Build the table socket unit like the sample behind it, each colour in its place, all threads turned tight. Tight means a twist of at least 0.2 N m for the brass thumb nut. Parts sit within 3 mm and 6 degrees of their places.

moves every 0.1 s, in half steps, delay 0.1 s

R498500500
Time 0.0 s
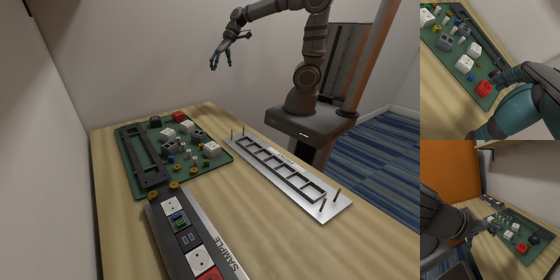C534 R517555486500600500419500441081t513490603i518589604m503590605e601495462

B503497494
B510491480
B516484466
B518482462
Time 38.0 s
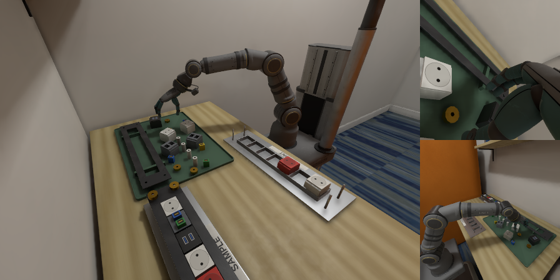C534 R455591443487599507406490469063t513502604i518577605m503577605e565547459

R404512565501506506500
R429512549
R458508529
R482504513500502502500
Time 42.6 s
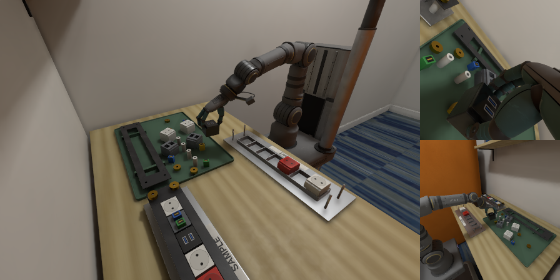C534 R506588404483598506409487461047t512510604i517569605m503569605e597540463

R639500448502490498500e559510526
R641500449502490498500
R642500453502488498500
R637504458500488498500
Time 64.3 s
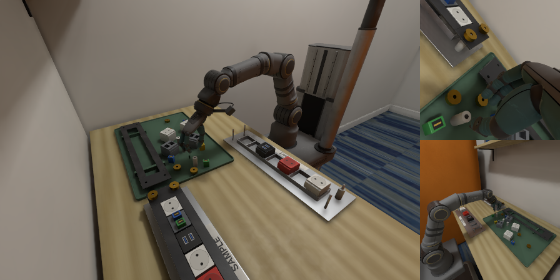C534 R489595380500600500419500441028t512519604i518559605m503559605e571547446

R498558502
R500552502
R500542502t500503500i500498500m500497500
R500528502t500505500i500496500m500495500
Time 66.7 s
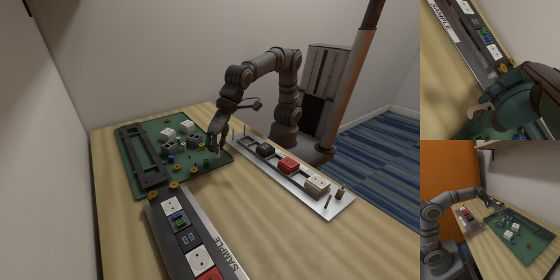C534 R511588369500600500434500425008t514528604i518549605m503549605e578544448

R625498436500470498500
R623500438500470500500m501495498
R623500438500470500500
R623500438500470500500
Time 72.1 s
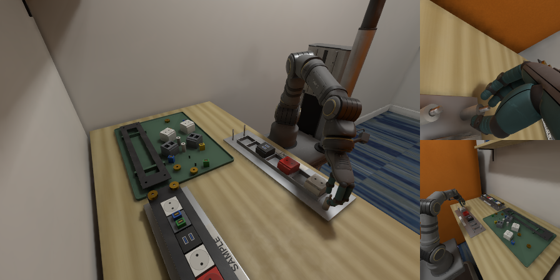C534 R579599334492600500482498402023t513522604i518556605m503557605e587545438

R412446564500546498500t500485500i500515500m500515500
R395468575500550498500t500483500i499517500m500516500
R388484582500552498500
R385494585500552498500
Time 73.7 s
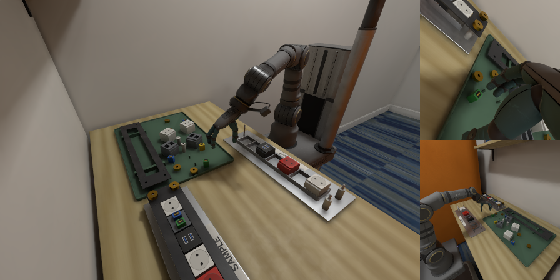C534 R512591384499600503404500471063t512502604i518577605m503577605e587541453

R383500585500554500500
R385500585498554500500
R385500585498552500500
R385500587498552500500
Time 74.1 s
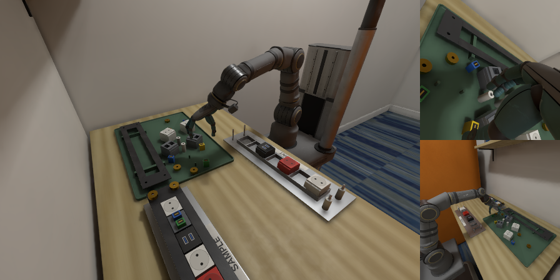C534 R493591397500600502400500500063t512502604i518577605m503577605e581543450

R385500587498552500500
R385500587500552500500
R387500584500552502500
R388502582498550502500
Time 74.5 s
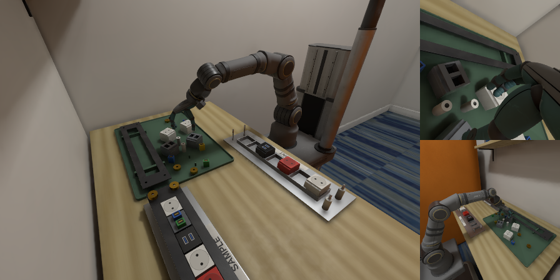C534 R475591411501600501404501528063t512502604i518577605m503577605e570547445

R397506576498548502500
R414512566498542502500
R443510544500528502500
R470506523
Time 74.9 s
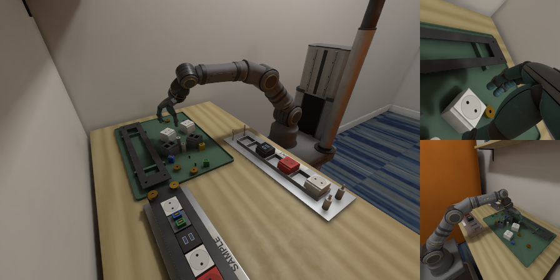C534 R460592422501600500414501552063t512502604i518577605m503577605e556557441

hold
R496500503500502500500
hold
hold
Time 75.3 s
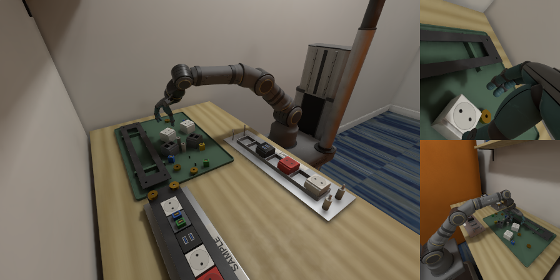C534 R457592424500600500417500555063t512502604i518577605m503577605e552560440

hold
R500518500
R500538498498498502500
R502552498
R502556500
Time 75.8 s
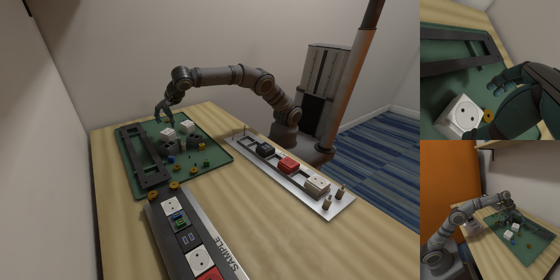C534 R457596424500600500416500555063t512502604i518577605m503577605e553559441

R502550500
R500542502t500504500i500498500m501497500
R500528502t500506500i500496500m501495500
R498518502t500506500i500496500m500495500
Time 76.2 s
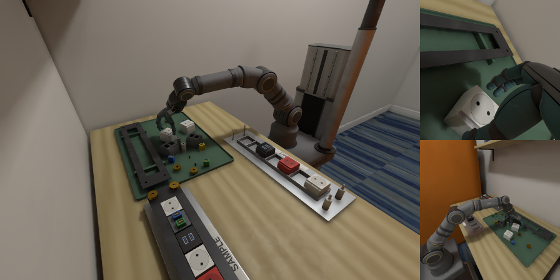C534 R457603424500600500416500555062t512502604i518577605m503576605e554558440

Rt500505500i500496500m500495500
Rt500505500i500496500m500495500
R500502500t500505500i500496500m500495500
Rt500499500i500495500m500501500
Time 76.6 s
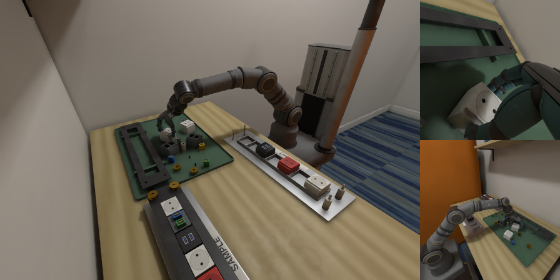C534 R457605424500600499416500555051t513508604i517572605m504571605e554558440

Rt500501500i501500500m500500501
Rt500510500i500495500m500497500
Rt501520498i500489499m500493499
Rt502526495i499484498m500490498
hold
Rt502525495i499483498m500489498
hold
R500500500
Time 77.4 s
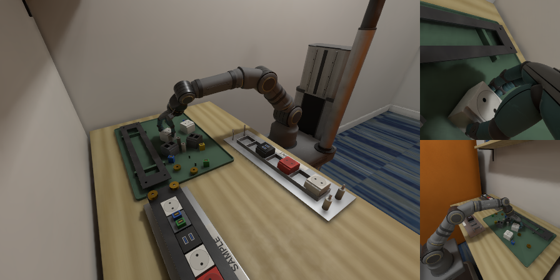C534 R457605424500600499416500555046t513511605i517569605m503570605e554558440

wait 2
R502472500500496500500
R508446497500492500500
R531420489500482500500
R557414478500474500500
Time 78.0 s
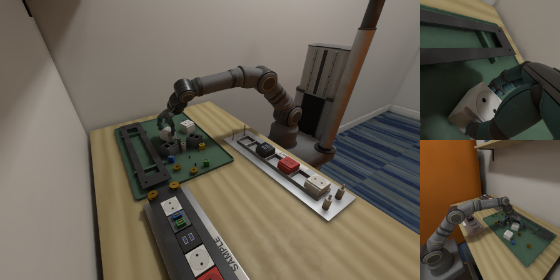C534 R458601423500600499415500552046t513511605i517569605m503570605e556557441

R585424465500466500500
R606442455500462500500
R619464449500462500500
R625478446500462498500
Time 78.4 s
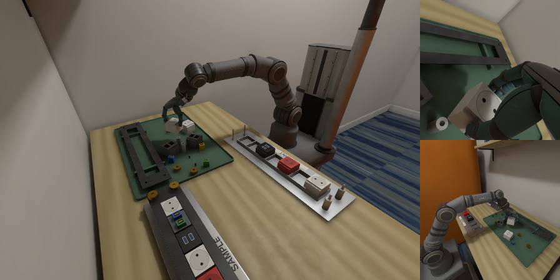C534 R471589418499600499407500536046t513511605i517569605m503570605e569547446

R627490446500462498500
R629494445500460498500
R629498447500460500500t501525494m501490498
R629498447500460500500
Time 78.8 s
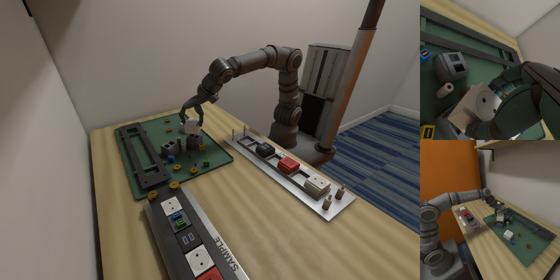C534 R489588410499600499402500519046t513511605i517569605m503569605e581542452

R627500446500462498500
R627500446500462498500
R627500446500462498500
R627500446500462498500
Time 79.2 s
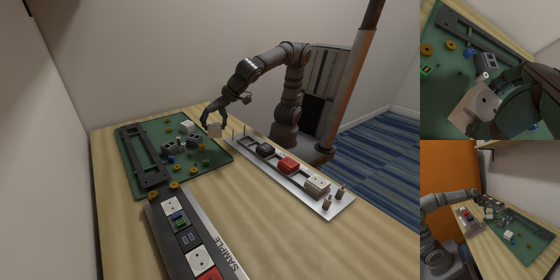C534 R509588401499600499400499497046t513511604i517569605m504570605e592540460

R629500445500462498500
R629500445500462500500
R627498446500460500500
R627498446500460500500
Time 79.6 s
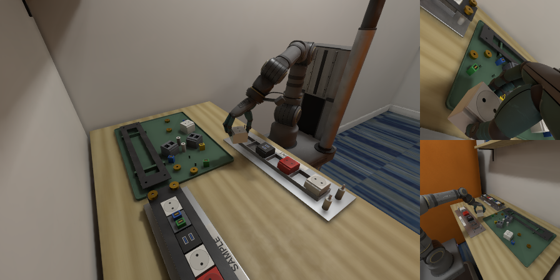C534 R530588392500600499403499476046t513511604i517569605m504570605e599540467

R625500446500460498500
R621506449500464498500
R596524459500470498500
R566540472500478498500
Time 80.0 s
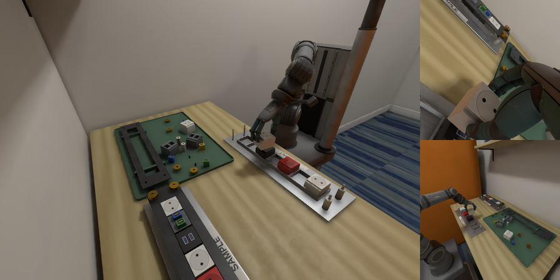C534 R552588382500600499411499454046t513511604i517569605m504570605e602541471

R536538486500486498500
hold
hold
hold
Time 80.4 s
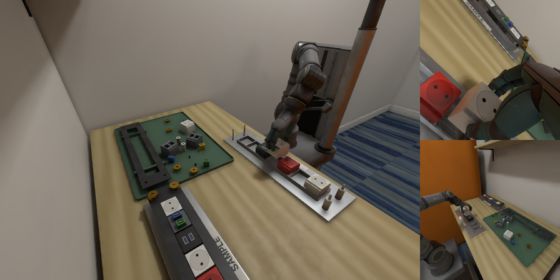C534 R559593380500600499415500447046t513511604i517569605m504570605e602541471

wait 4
R496498499
hold
hold
hold
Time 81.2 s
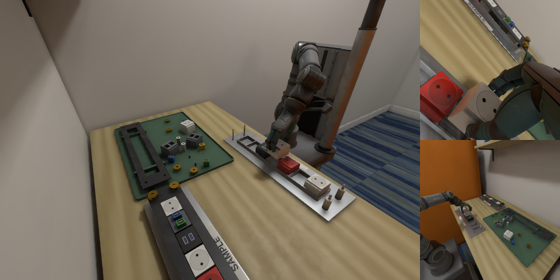C534 R559593380500600499415500447046t513511604i517569605m504570605e602541471

hold
R496518503499496496500
R497534505497494492500
R495538505496494489500
R495530505494498487500
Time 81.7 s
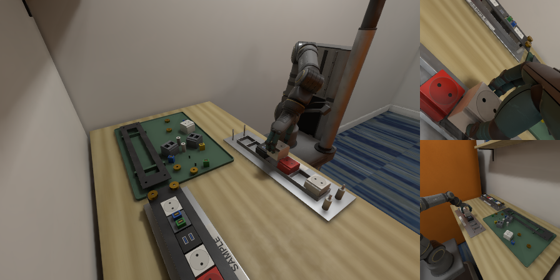C534 R558597380503600498416501445046t513511604i517569605m504570605e602541472

R494522503t500525495i500484498
R494516503497500492500
R492510503
R490506504500500498500
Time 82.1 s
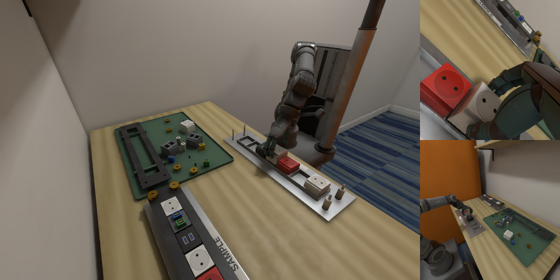C534 R558600380508600496417504445046t512511604i518569606m504570605e602541472

hold
R492502501500500502500
R494504501503500506500
R498504500503500508500
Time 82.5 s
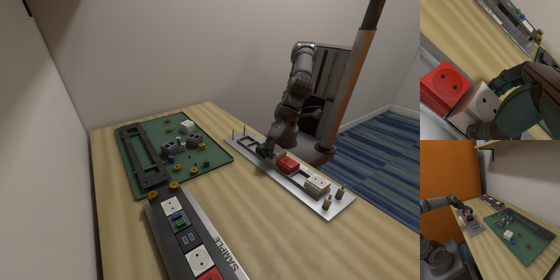C534 R557601380508600496417504445046t512510604i518569606m504569605e602541472

R500506500504500510500
R502506500504500510500
R502508498504500510500
R502506498503500508500
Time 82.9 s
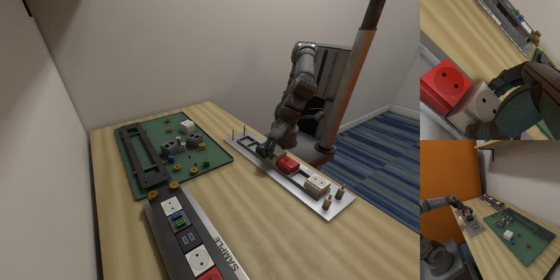C534 R558601380504600497416502445046t513510604i518569606m504569605e602541471

R502506498
hold
hold
hold
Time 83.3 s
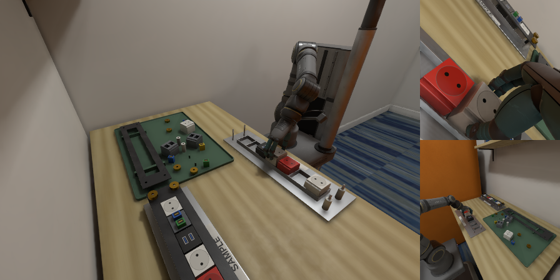C534 R558602380501600499416500445046t513510604i518569606m504569605e602541471

Rt501520497i500488499m500493499
R498502500t500507500i500496500m500498500
Rt500499500i500501500m500501500
Rt500499500i500501500m500501500
Rt500499500i500502500m500502500
R500496500t500498500i500502500m500502500
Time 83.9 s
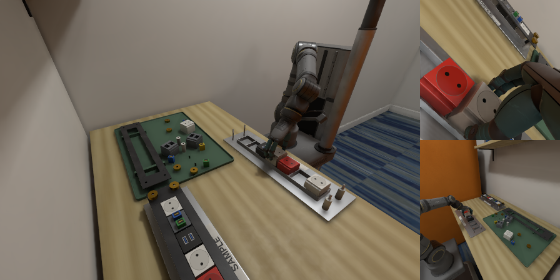C534 R558602380501600499416500445051t513508604i518570606m504571606e602541471

R500486500t500494500i500506500m500505500
R498476500m500505500
R498468502t500496500i500503500m500503500
R498466500t500503500i500498500m500497500
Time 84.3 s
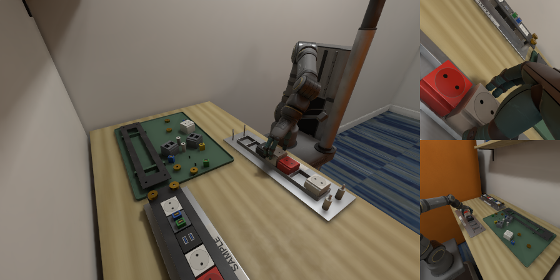C534 R558600380501600499416500445061t513503605i518576606m504575606e602541471

R493474497502502502500t500510500i500492500m500490500
R490486491502504502500t500512500i500490500m500488500
R490496491502504502500t500511500i500490500m500488500
R493500495t500510500i500489500m500487500
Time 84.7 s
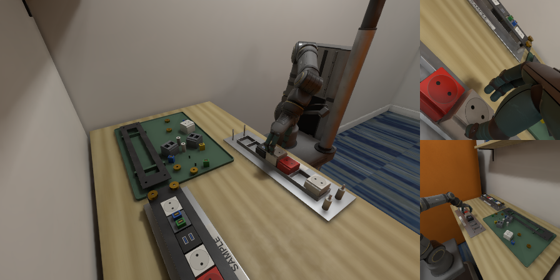C534 R557596379500600500416500446043t513512605i518568606m504565606e602541471

R496504499t500510500i500487500m500488500
R498508500t500510500i500491500m500494500
R498516500t500504499i500493499m500496499
R498522500t500505499
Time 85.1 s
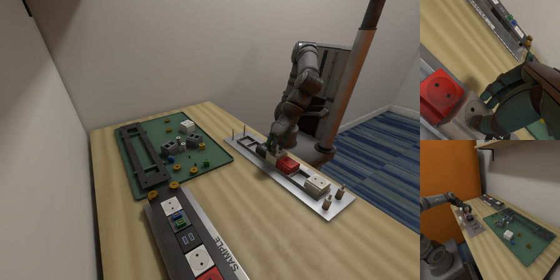C534 R557597379500600500415500447020t513522605i518555606m504554606e602541470

R496530501t500501500
R496536503t500507499i500495499m500498500
R498538502t500507498i500495499
R498538502t501509498i500494499m500499500
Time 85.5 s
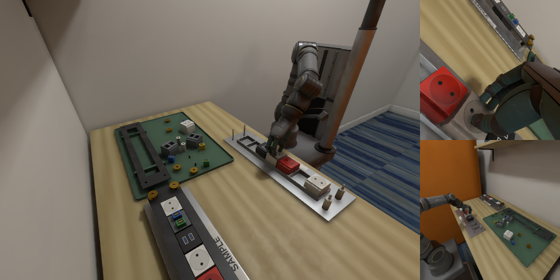C534 R557599379500600499415499447015t513524604i518552605m504550604e601541469

R498532502t501508498i499494498m500499500
R498528500t501507498i499492497
R496516501t501508498i499491497m500498499
R498500502t501508498i500490497
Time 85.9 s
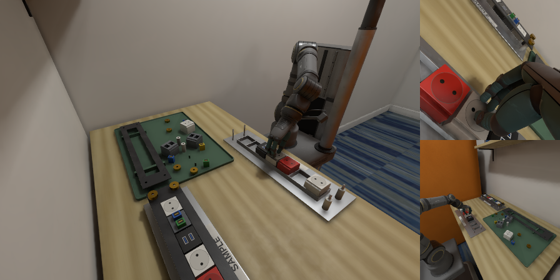C534 R557600379499600499416499447009t513529602i517553605m504549604e601541469

R503488508t501506499
R510482510t501504499i500491498
R514488512t501504499i499490497m500499500
R516500511t499491504i500499500m500504502
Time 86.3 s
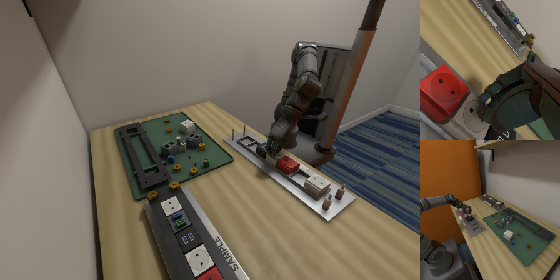C534 R557599379500600500415500447000t514536601i518548604m504548603e602541470

R510516509i500506502
R505526505t499492503
R500522502
R498500500
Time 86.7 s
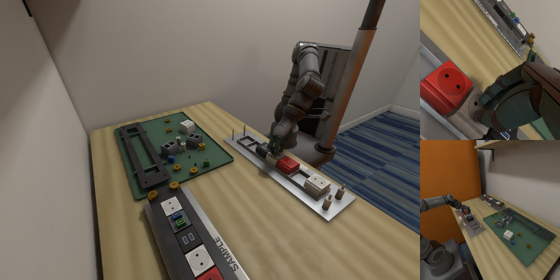C534 R559600380499600499415499447009t513529604i518550605m504551605e603541471

Rt500497500i500503500
Ri500503501m500501501
Rt500497500
Rt500499500
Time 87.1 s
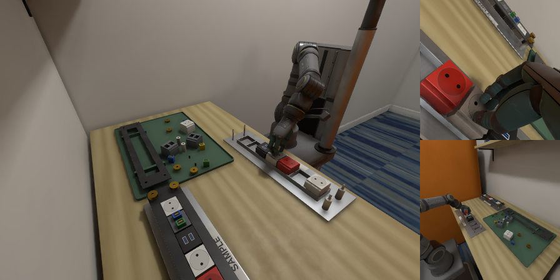C534 R559600380500600500415500447012t513527604i517551605m504551605e603541471

R496504501m499501500
R498520500t500501500i501502500
R498532502
R498534502m500502500
R498534502i500503501
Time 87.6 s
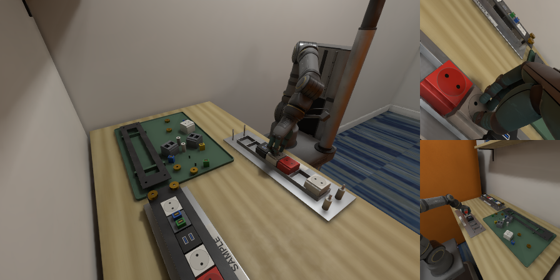C534 R559600380499600499415499447013t513527604i518551605m503552605e603541471

hold
Rt500499501
Ri500501501m500500501
hold
R496530501t500498502
R498522500
R498514500m501500501
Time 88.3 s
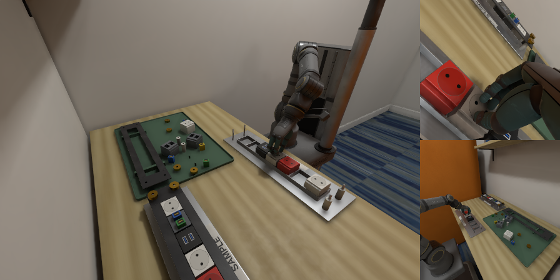C534 R559600380499600498416499446012t512528604i518552605m503552605e603541471

R498504500
R494492501502502500500t501494501i500504501m501503501
R485470505500508500500t501487500i500510500m500510500
R469450507498518500500t501479499i500517499m500517499
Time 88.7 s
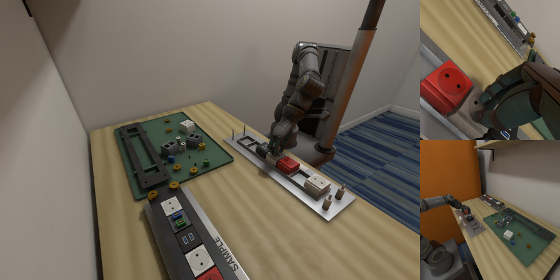C534 R559600381500600500415500447013t513528605i518553606m504552606e603541471

R436446515496530499500t500482499i500517499m500517499
R404458521496538499500t499484499i500516499m500516499
R379476527493544497500
R369490529493546497500i500505500
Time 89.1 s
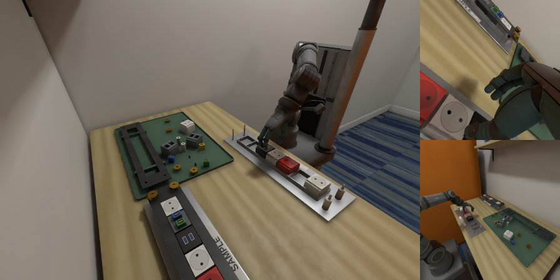C534 R551592382501600498409500458053t513507605i518572605m504572605e602541470

R363496532494548499500t500498500
R363500532494548499500
R363500532494548501500
R363500532492548501500
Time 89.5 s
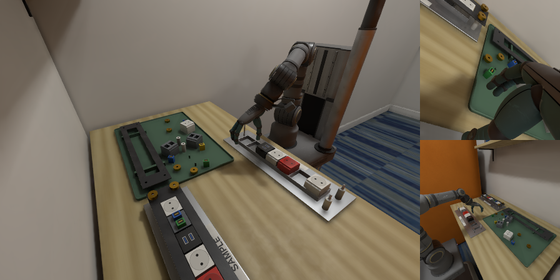C534 R531591387501600495401500483063t513501604i518577605m504577605e597540463

R363500532492548501500
R363502532492548501500
R363502532494548503500
R363502532494548503500
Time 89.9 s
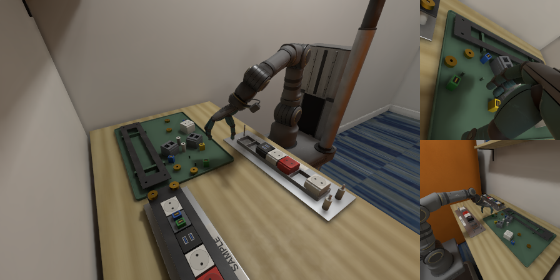C534 R509591391500600491400500509063t513501604i518577605m504577605e588541455

R365500531494548503500
R365500531492548503500
R365500531493548505500
R371504530493546505500
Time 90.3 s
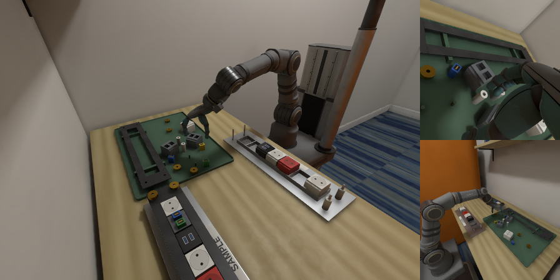C534 R488591396496599488406500535063t513501604i518577605m504577605e575545446

R387510526495542505500
R408514520497536505500
R442512514
R469508507498512502500
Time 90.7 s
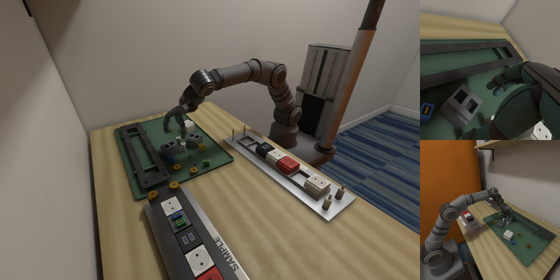C534 R469592400491599486417500556063t513501604i518577605m504577605e561555438

R489502504
hold
hold
hold
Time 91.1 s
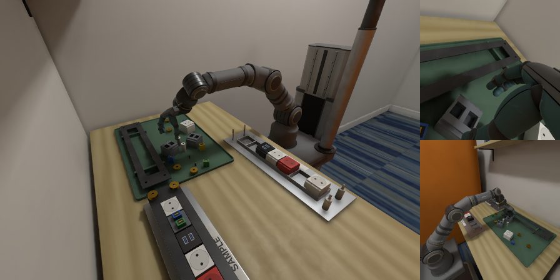C534 R465593401489598486420500560063t513501604i518577605m504577605e557558437

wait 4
R502518498
R501536494
R499550492
R495554493
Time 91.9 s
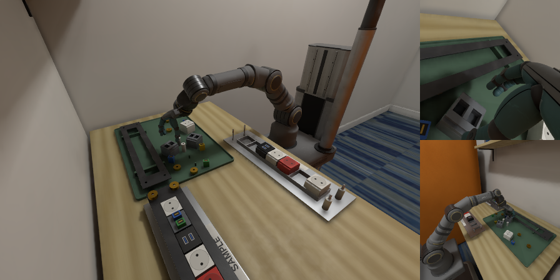C534 R465596401489598486420500560063t513501604i518577605m504577605e558557437

R495550495
R495540495t500504500i500497500m499497500
R497528496t500506500i500495500m499495500
R498518498i500495500m500495500
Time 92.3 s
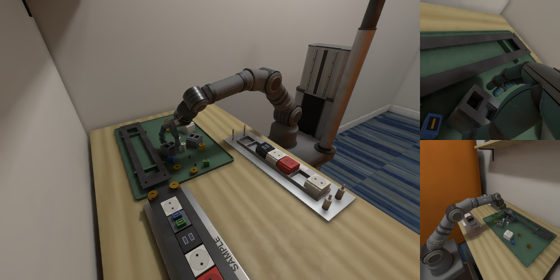C534 R464604399489598486420500560060t513503604i518576605m503575605e557558436

R498510500t500505500i500495500m500495500
Rt500505500i500495500m500495500
Rt500505500i500495500m500495500
Rt500501500i500499500m500500501
Rt500509500i500495500m500499500
